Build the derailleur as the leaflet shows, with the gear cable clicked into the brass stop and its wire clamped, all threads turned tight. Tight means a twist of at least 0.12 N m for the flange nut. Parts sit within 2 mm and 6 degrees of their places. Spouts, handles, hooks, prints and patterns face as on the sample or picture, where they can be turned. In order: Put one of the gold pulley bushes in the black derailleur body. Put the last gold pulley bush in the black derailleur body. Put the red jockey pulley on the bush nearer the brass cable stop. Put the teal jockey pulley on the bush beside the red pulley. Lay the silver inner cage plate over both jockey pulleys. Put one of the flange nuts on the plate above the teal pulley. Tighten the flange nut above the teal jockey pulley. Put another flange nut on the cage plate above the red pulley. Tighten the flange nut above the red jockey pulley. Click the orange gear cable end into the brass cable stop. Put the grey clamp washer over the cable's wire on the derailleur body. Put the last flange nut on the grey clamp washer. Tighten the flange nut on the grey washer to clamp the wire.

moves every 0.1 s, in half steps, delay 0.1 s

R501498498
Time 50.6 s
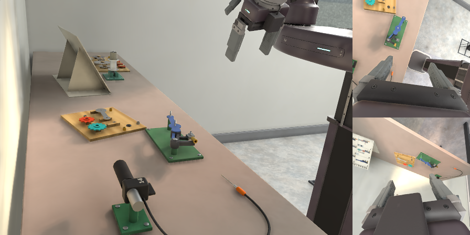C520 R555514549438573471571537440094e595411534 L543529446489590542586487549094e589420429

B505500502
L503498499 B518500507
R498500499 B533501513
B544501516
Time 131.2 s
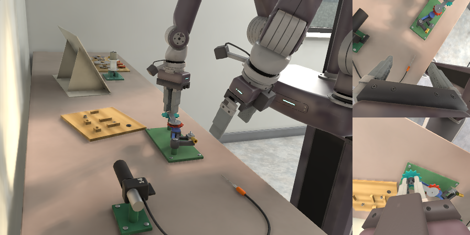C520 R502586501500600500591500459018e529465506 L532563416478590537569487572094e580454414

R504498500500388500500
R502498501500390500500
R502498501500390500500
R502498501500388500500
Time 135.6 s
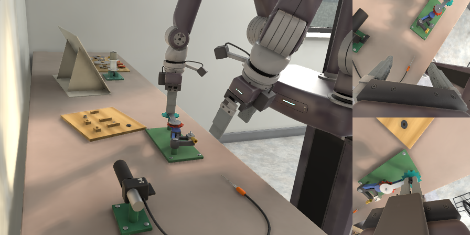C520 R502586501500600500518500598009e529464506 L532563416478590537569487572094e580454414

R504498501499612497500
R504498501498612499500
R504498501500610500500
R504498501500610500500
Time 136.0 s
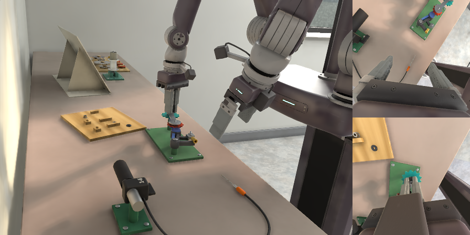C520 R502586501500600500584500554009e529464506 L532563416478590537569487572094e580454414

R504498501498612499500
R504498501498610499500
R504498501498610499500
R502498501500610500500
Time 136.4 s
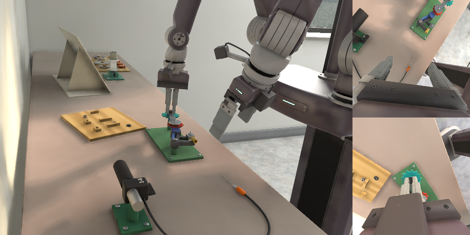C520 R502586501500600500597500477009e529464506 L532563416478590537569487572094e580454414

R502498501499610497500
R502498501498610499500
R502498501500588500500
R502498501500544500500
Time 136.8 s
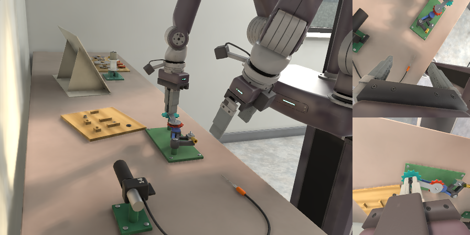C520 R502586501500600500552500415009e528464506 L532563416478590537569487572094e580454414

R502498501500512500500
hold
hold
R502498501500500500510
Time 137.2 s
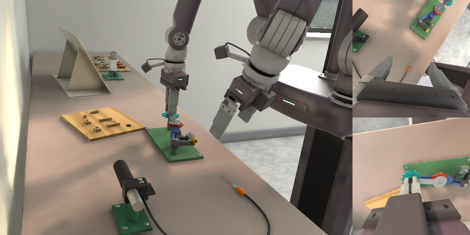C520 R502586501500600500542500409009e528464506 L532563416478590537569487572094e580454414

R502498501500500500509
hold
hold
R502500501500476500500
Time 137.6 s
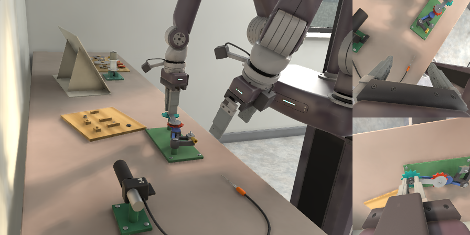C520 R502586501500600500542500409018e528464506 L532563416478590537569487572094e580454414

R502500501500432500500
R502498501500402500500
R502498501500390500500
R502498501502390501500
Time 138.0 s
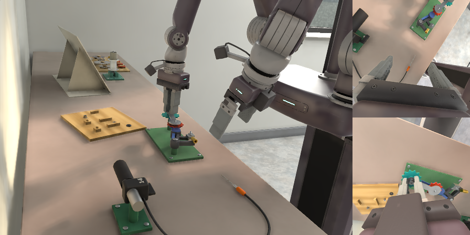C520 R502586501501600500587499451018e528464506 L532563416478590537569487572094e580454414

R504498501501390503500
R502498501500388500500
R502498501500390500500
R502498501500390500500
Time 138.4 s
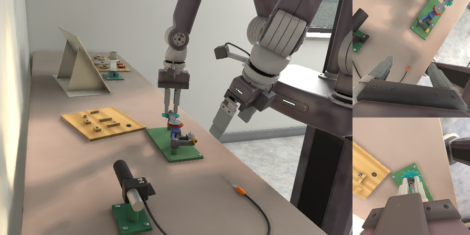C520 R502586501500600500596500529018e528464506 L532563416478590537569487572094e580454414

R502498501500390500500
R502498501500388500500
R502498501502388501500
R502498501502390501500
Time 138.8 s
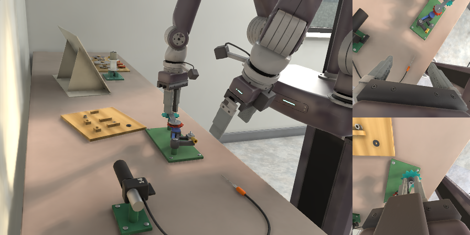C520 R502586501500600500545500589018e529464506 L532563416478590537569487572094e580454414

R503498499500390500500
R502500501500390500500
R502500501500390500500
R502498501500388500500
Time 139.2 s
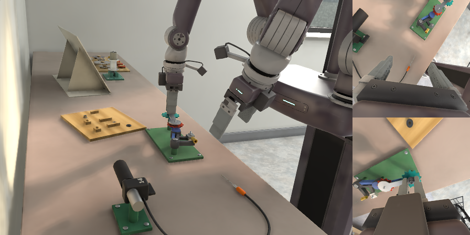C520 R502586501500600500468500595018e528465506 L532563416478590537569487572094e580454414

R502498501501388503500
R502498501501390503500
R502498501502390501500
R502498501500390500500
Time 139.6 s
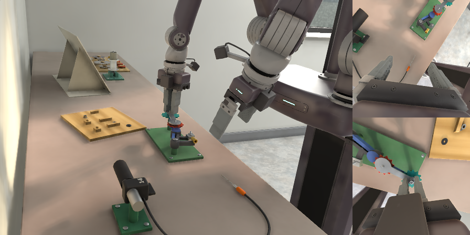C520 R502586501500600500409500543018e529464506 L532563416478590537569487572094e580454414

R502498501500390500500
R502498501502390501500
R502498501502388501500
R502498501500388500500
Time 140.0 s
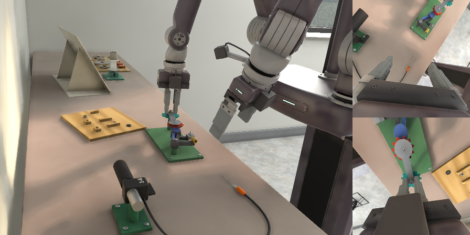C520 R502586501500600500407500464018e529464506 L532563416478590537569487572094e580454414

R502498501500390500500
R502500501499414502500
R502500501499456502500
R502498501
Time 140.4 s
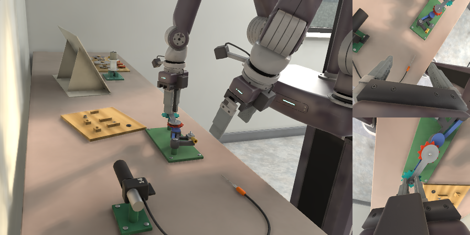C520 R502586501500600500443500418018e528464506 L532563416478590537569487572094e580454414

hold
R502498501500500500482
hold
hold
